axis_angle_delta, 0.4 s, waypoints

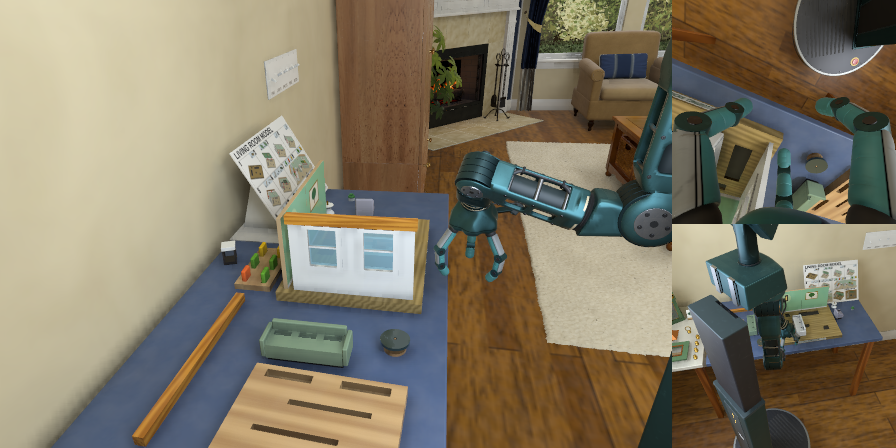R 318 162 113, 4 -1 -100, -78 62 -4, 84, tips 0 -50 152, 44 25 152, -44 25 152. Base. Camera -371 689 631, 85 -30 -44, -35 -94 -5

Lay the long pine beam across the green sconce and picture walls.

position: 0.1 -0.1 0.0; gripper: 8.4; index: 0.0 0.0 0.0; middle: 0.0 0.0 0.0
base: 0.0 0.0 13.5
